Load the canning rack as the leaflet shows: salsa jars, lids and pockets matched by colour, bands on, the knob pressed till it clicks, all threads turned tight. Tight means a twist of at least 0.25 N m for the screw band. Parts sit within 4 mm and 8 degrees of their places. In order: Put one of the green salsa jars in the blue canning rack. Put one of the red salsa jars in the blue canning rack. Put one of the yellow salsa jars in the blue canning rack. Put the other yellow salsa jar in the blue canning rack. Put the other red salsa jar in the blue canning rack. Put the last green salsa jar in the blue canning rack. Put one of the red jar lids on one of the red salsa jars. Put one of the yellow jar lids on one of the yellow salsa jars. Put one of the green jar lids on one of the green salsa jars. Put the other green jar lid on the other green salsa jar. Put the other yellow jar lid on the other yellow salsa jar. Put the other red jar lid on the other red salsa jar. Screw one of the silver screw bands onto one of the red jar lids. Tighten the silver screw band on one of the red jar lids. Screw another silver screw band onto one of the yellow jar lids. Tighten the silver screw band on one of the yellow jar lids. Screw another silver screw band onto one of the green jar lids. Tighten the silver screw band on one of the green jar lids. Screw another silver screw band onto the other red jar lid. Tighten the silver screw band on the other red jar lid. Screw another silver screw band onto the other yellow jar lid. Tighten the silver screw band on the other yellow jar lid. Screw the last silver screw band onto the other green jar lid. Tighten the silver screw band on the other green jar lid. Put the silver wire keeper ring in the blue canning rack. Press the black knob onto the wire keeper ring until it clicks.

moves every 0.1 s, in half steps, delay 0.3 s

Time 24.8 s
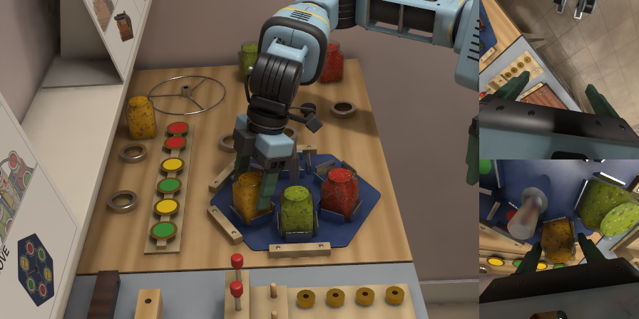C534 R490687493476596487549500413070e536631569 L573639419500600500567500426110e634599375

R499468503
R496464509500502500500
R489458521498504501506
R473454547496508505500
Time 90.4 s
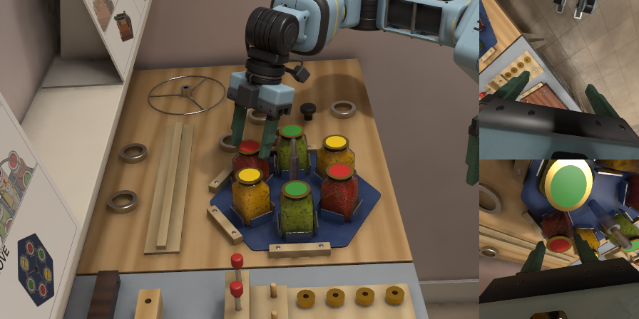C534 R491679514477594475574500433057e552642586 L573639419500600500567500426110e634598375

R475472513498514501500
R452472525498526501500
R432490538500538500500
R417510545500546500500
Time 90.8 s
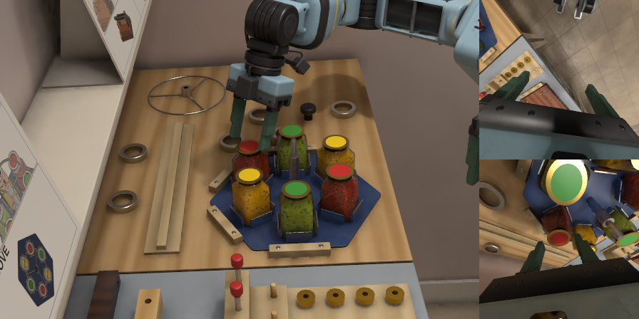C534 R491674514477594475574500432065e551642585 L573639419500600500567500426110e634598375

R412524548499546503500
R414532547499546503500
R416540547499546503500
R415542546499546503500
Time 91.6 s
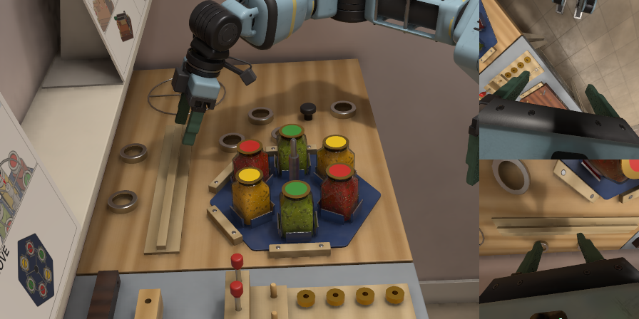C534 R458680533465593492520499402068e542632577 L573639419500600500567500426110e634598375

R451530523499526503500
R471520514499516503500
R485508507
R497502502
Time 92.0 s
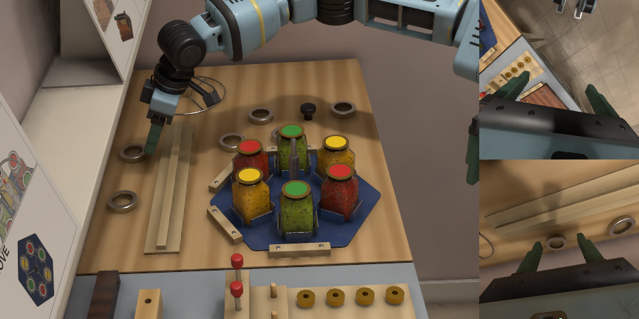C534 R442690542464593504489500401068e533627565 L573639419500600500567500426110e634598375

hold
hold
R492510503500502500500
R484520505
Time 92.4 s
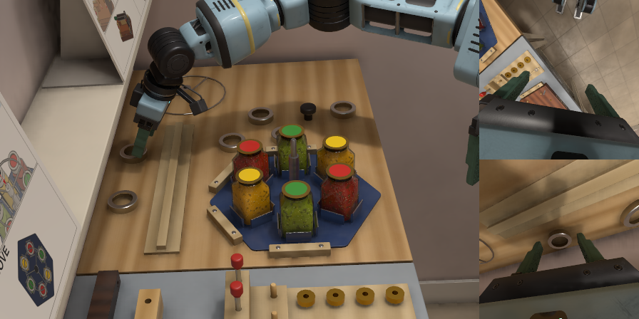C534 R438692544463593506482499402068e531627560 L573639419500600500567500426110e634599375

R477526505
R476526503
R482518502
R491510501500500500476
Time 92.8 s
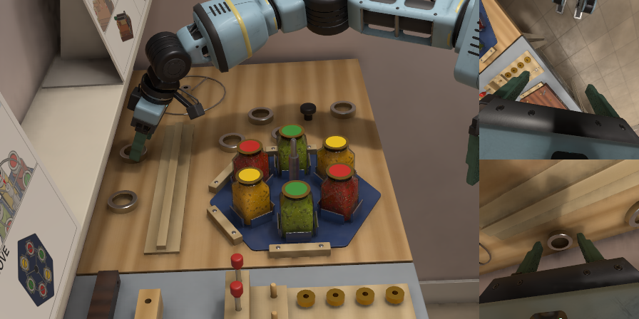C534 R435695545463593507481500402068e530628558 L573639419500600500567500426110e634599375

hold
hold
hold
R498498501
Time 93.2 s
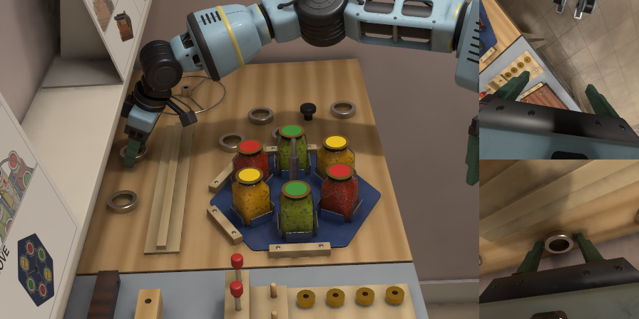C534 R432699546463593507481500402059e527631552 L573639419500600500567500426110e634599375

R498490501
R502482499
R512480500500496500500
R525480499502488499500
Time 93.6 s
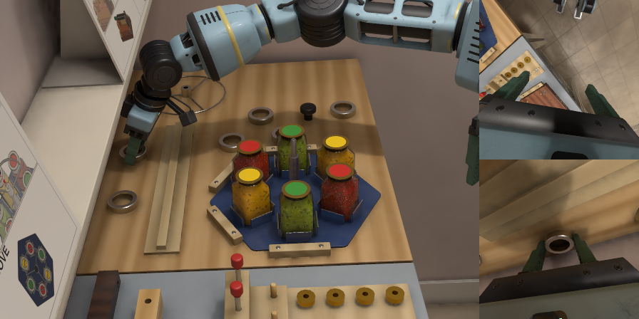C534 R432698546463593507481500402052e527631551 L573639419500600500567500426110e634599375

R546472495502470499500
R566464489500450500500
R580464485499434498500
R584464480499422498500
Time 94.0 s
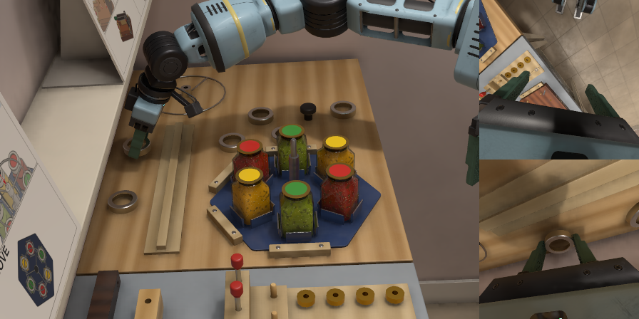C534 R436694545463593505488501401052e529628556 L573639419500600500567500426110e634599375

R581464478499416498500
R578466477501414497500
R572470476501414497500
R566472478499414498500e514510515
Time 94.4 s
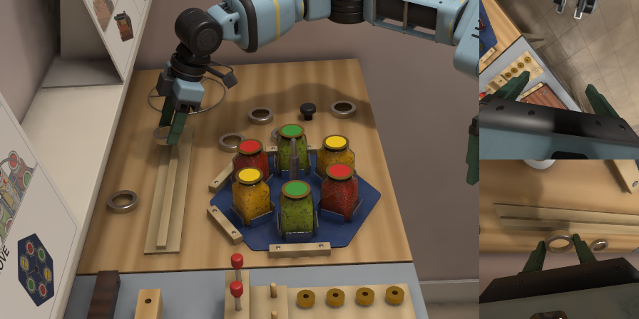C534 R453685541465593485540500408052e542633577 L573639419500600500567500426110e634599375

R561472476499412498500e506498506
R556474477500414500500e496492498
R553476476500414500500
R549476477501414497500
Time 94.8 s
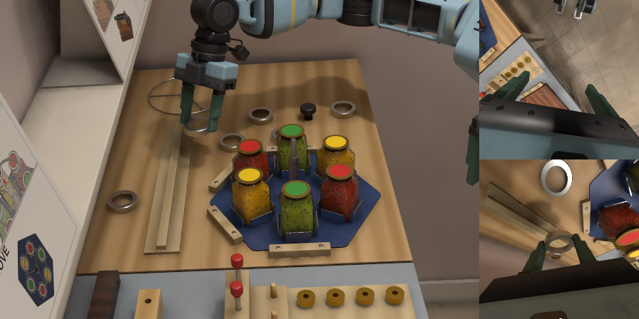C534 R469678535482593467587500452052e548638583 L573639419500600500567500426110e634598375

R545478477501414497500
R541478475500414500500
R536480475500416500500
R533482477500416500500
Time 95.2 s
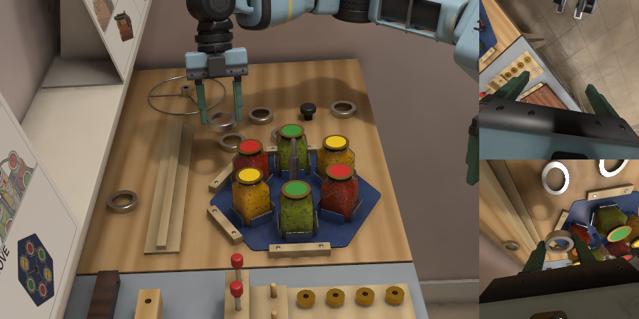C534 R480673530506593463599500516052e546636581 L573639419500600500567500426110e634598375

R528484478500414500500
R525486475500414500500e470474460
R520488476500414500500
R517492478500416500500
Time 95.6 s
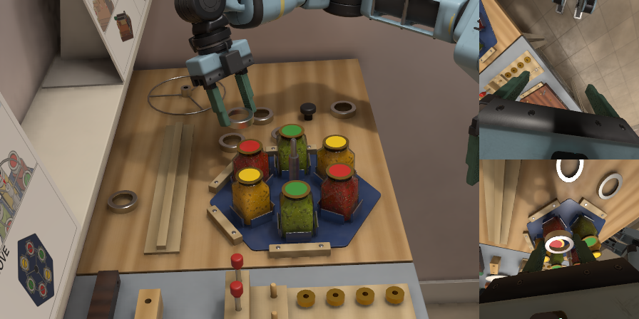C534 R488669525527593474569500573052e541629575 L573639419500600500567500426110e634598375

R511494476500416500500
R509500476500416500500
R502510477500420500500
R497522480500428500500
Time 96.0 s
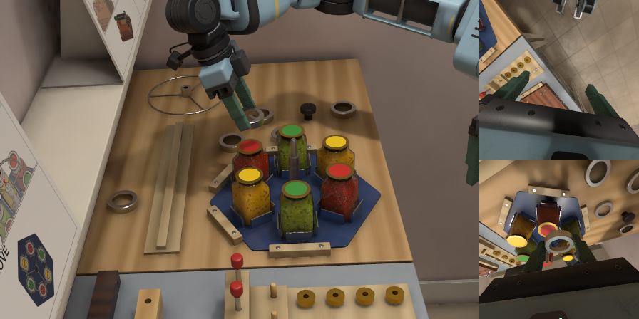C534 R492666520537593496510500599052e535623566 L573639419500600500567500426110e634598375

R496528486500448500500
R497526495500474500500
R499516498500492500500
R500506500
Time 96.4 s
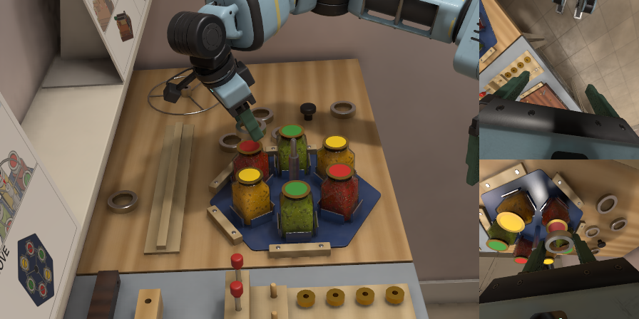C534 R492669515533593517454500589052e531619558 L573639419500600500567500426110e634598375

hold
hold
R497514499
R494526499
R494526499
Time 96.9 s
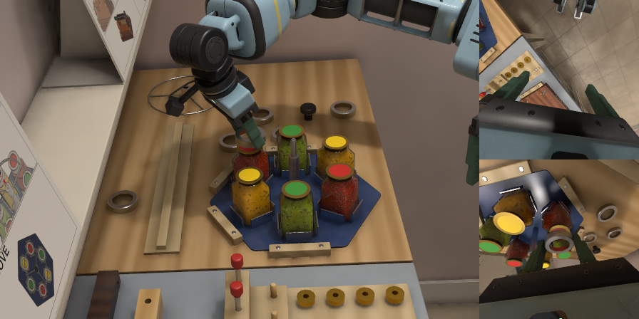C534 R492672515532593520448500585052e530619556 L573639419500600500567500426110e634598375

R498518501498508501500
R501510502498546501500
R500502500498588501500
R498502501500608500500
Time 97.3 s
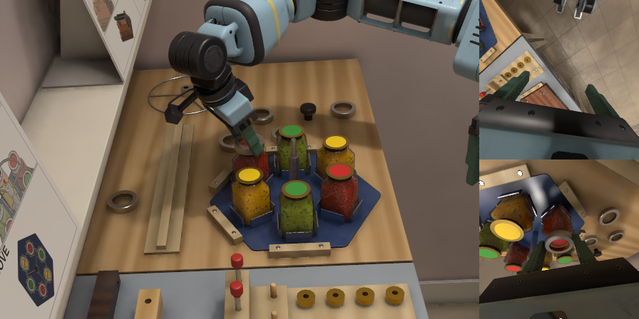C534 R491676515532593520448500585052e529620555 L573639419500600500567500426110e634598375

R498502501500612500500
R498502501498612501500
R498502501500612500500
R498502501500610500500
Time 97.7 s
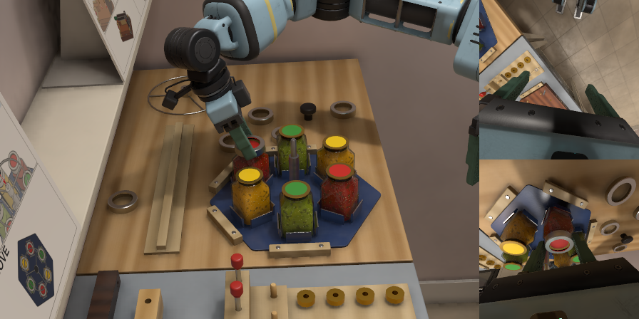C534 R491677515538592499502500600052e532622561 L573639419500600500567500426110e634598375

R498502501500606500500
R497502502500604500500
R497502502500600500500e544544548
R497502502501596502500
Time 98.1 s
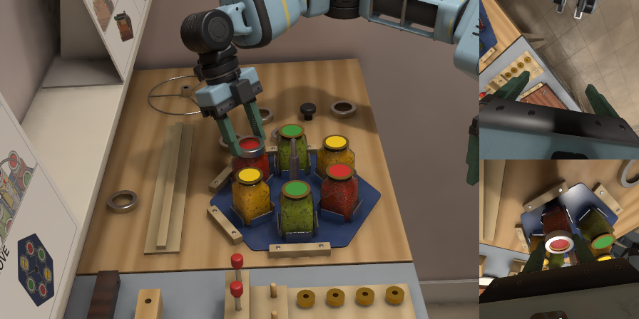C534 R491678515525592471576500565052e540630575 L573639419500600500567500426110e634598375

R497502502501594502500
R497502502501594502500
R497502502501592502500
R497502502501590502500e506500506
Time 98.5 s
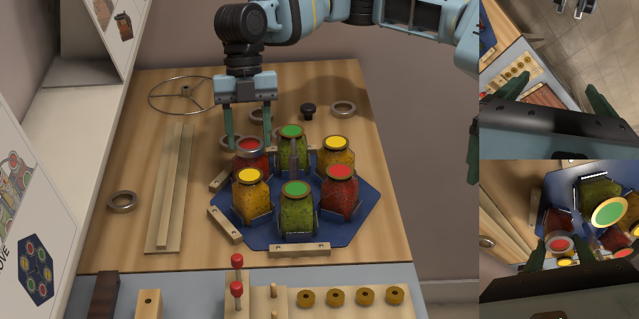C534 R491678514498592462600500494052e550639584 L573639419500600500567500426110e634598375

R497502502501590502500
R497502502501590502500
R497502502501590502500
R497502502501592502500
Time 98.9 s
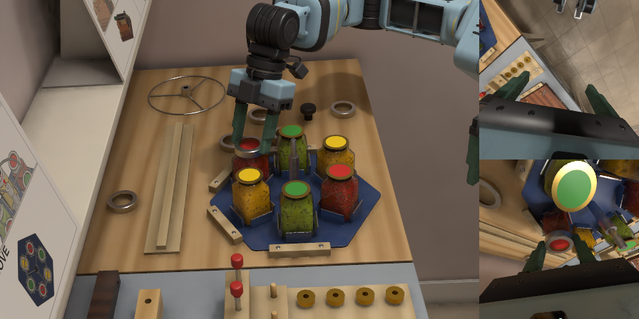C534 R491678514474593472573499431052e554642587 L573639419500600500567500426110e634599375

R497502499500592500500
R497502499500596500500
R498502501501600502500
R498502501501604502500
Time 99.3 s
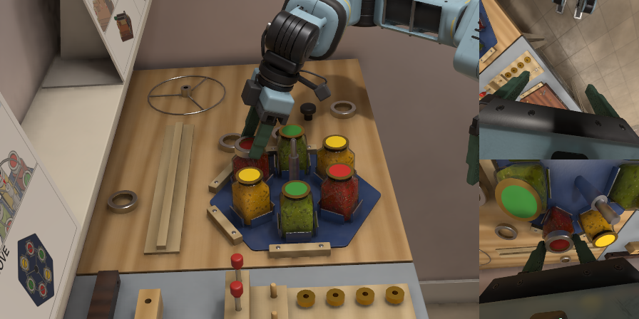C534 R491678515463593495512499401052e549638584 L573639419500600500567500426110e634599375

R498502501500608500500
R497502499500610500500
R499502498501612502500e467480443
R500502500499600503500
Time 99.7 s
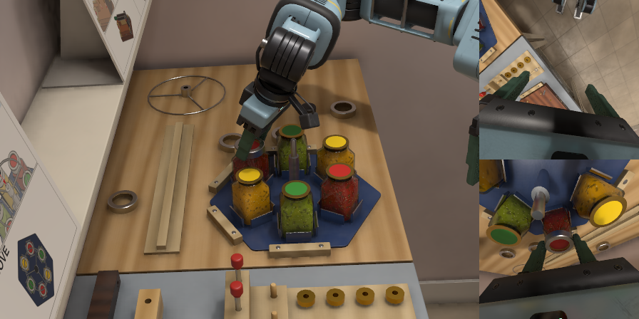C534 R491678515470593522440500420052e539629572 L573639419500600500567500426110e634599375

R499502498499584503500
R499502498499566503500
R499502498499548503510
R499502498500528500500
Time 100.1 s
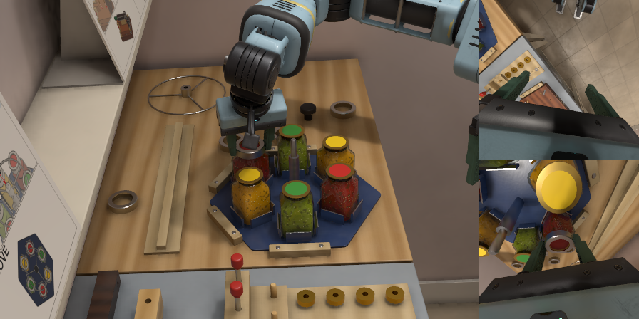C534 R491678515496593538401501489052e531623560 L573639419500600500567500426110e634598375

R499502498500510500500
hold
hold
R499498503500472500500
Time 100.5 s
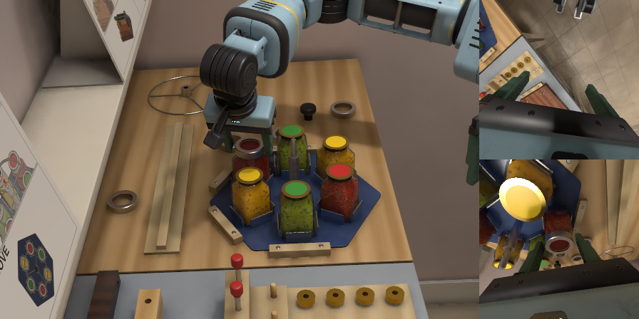C534 R491678515511592537404500527062e530622556 L573639419500600500567500426110e634598375

R499498503500428500500
R500500500500400500500
R500498500500394500500
R500498500500394500500
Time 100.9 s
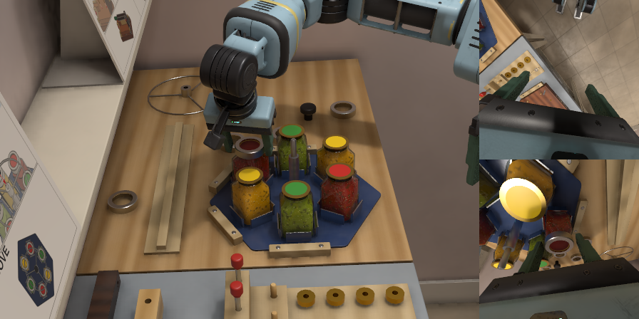C534 R491678515508592537402500520062e530622557 L573639419500600500567500426110e634598375

R498500501500394500500
R499502503500396500500
R501502502502398499500
R500500500502400499500
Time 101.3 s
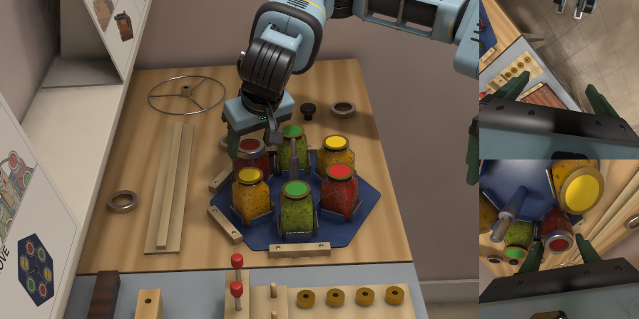C534 R491678515479593531417500445062e535625567 L573639419500600500567500426110e634598375

R498500501502404499500
R499500503500408500500e541538540
R501500502500410500500
R498500501502412499500
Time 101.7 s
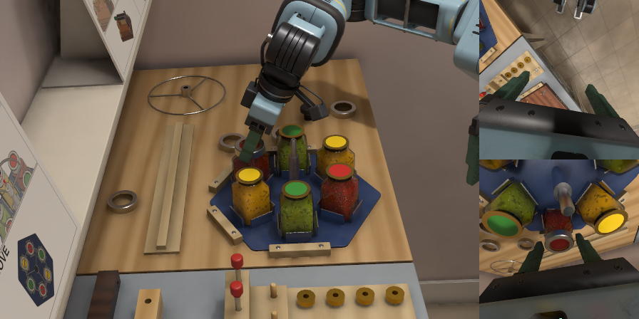C534 R491678515463593507481500402062e544634580 L573639419500600500567500426110e634598375

R499500498502410499500
R500502500500410500500
R500500500500428500500
R500500500501464502500
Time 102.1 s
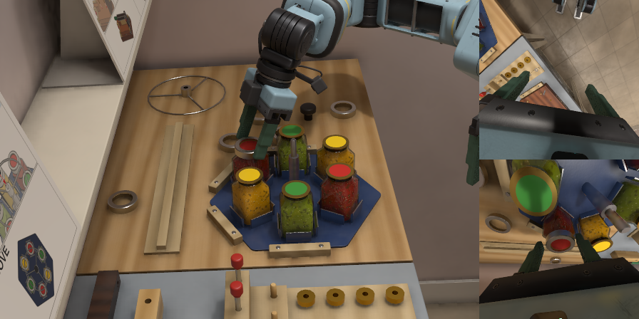C534 R491678515467593482548500412062e552641586 L573639419500600500567500426110e634598375

R500500500501490502500
hold
hold
R500500500500500500484
